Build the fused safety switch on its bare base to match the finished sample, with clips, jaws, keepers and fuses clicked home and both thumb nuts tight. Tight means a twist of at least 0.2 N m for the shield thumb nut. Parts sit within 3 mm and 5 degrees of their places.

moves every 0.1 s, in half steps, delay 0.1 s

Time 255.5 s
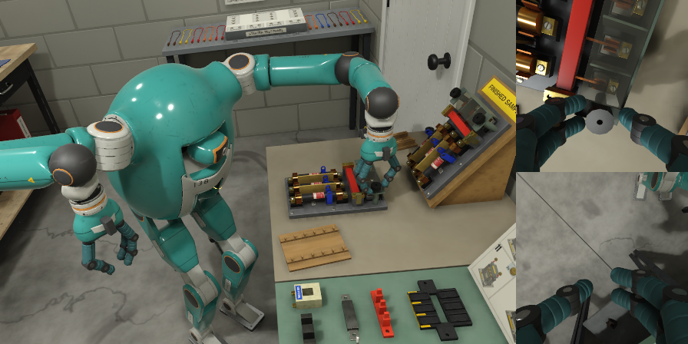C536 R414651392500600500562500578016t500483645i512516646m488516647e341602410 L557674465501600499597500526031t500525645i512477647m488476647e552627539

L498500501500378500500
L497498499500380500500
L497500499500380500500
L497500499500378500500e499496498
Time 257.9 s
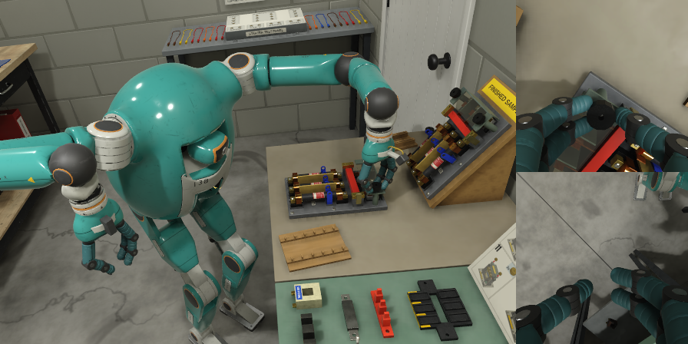C536 R414651392501600500562500578016t500483645i512516646m488516647e341602410 L557674465500600500416500445019t500520646i512483647m488485647e552627538

L498500501500620500500
L498500501500620500500t500489496i500512496m500508497
L498500501501622502500t500488495i500513495m500510496e500498504
L498500501501622502500t500486495i500514495m500511496
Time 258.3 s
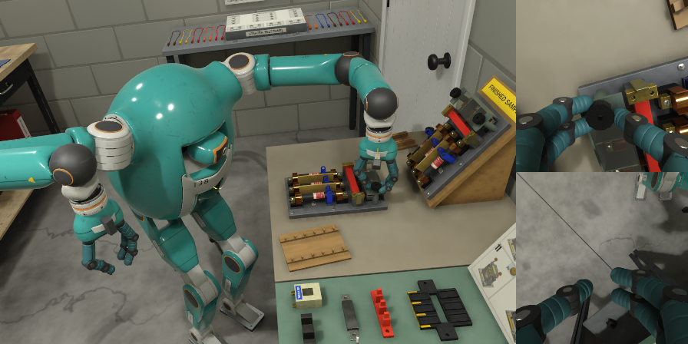C536 R414651392500600500562500578016t500483645i512516646m488516647e342602410 L557674465501600499409501541017t500518645i512483647m488485647e552627539

L498500501500622500500
L498500501500622500500
L498500501501622502500
L498500501501622502500e500496500
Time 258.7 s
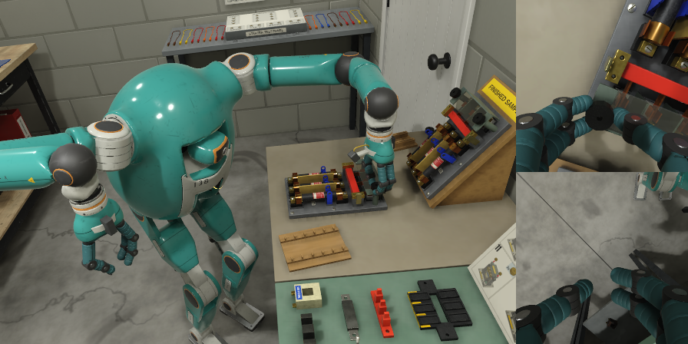C536 R414651392500600500562500578016t500483645i512516646m488516647e341602410 L557674465501600499475501597016t500517645i512483647m488485647e552627539

L496500502500622500500
L496500502500620500500
L497500503502622499500
L497502503502622499500
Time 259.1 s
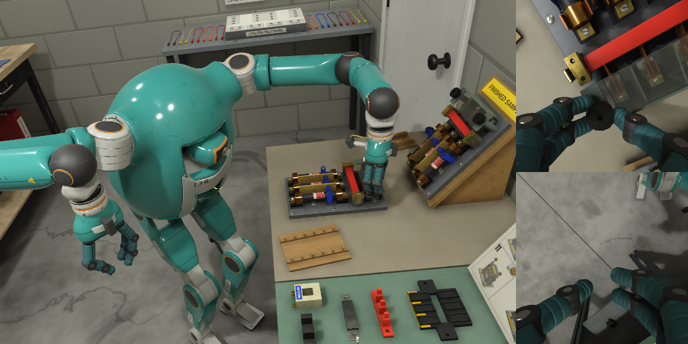C536 R414651392500600500562500578016t500483645i512516646m488516647e341602410 L558674464500600499560501580016t500517645i512484647m488485647e552627539

L497502503502622499500e499496498
L499502503503622501500
L499502503503620501500
L499502503500620500500
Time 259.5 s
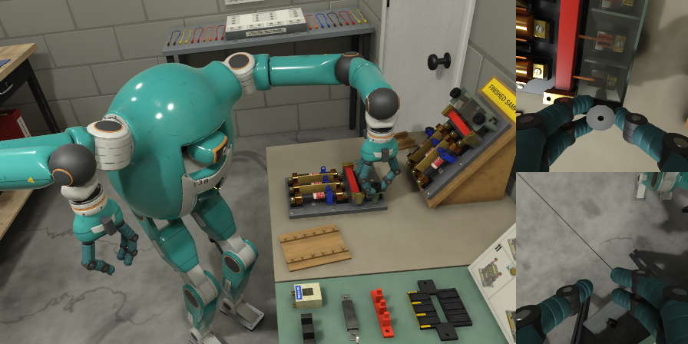C536 R414651392501600500562500578016t500483645i512516646m488516647e341602410 L557674464500600499600500503016t500518646i512484647m488486646e552627538

L500502504500622500500
L500502504500622500500t500491496i500508497m500507497e501496502
L499502503502620499500t500498499i500502499m500502499
L501502502500604500500t500501500i500499500m500498500
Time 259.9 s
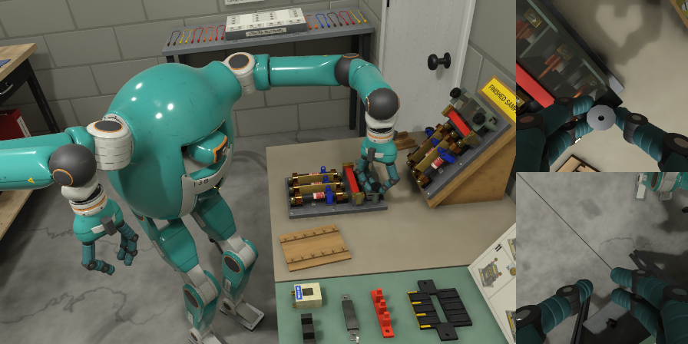C536 R414651392500600500562500578016t500483645i512516646m488516647e341602410 L557674464500600499565499424016t500518646i512484647m488486646e552627538

L503502501500560500500t500501500i500497500m500497500
L503502501500520500500t500503500i500496500m500496500
Lt500504500i500494500m500493500
Lt500505499i500493500m500492500
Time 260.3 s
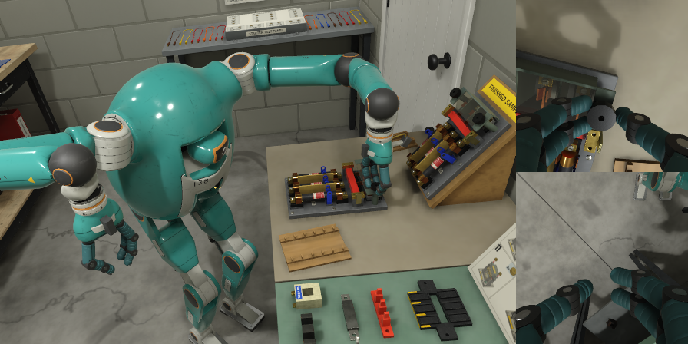C536 R414651392501600500562500578016t500483645i512516646m488516647e341602410 L557675464500600499522499402021t500521646i512482646m488483646e552627538

L501500502500500500500t500503499i500493500m500492500
L501500502500486500500t500501500i500494501m500493501
L500500500500442500500
L500500500500402500500i500499500m500498500e501496502
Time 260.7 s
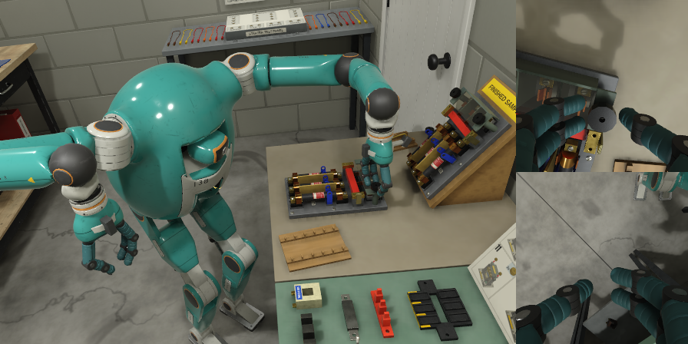C536 R414651392500600500562500578016t500483645i512516646m488516647e341602410 L557675464500600500523500403032t500525645i512476646m488476646e552627538

L500502500500384500500
L501502502500380500500i500501500m500501500
L499500503500378500500
L499500503500378500500i500501501m500502501e501496502
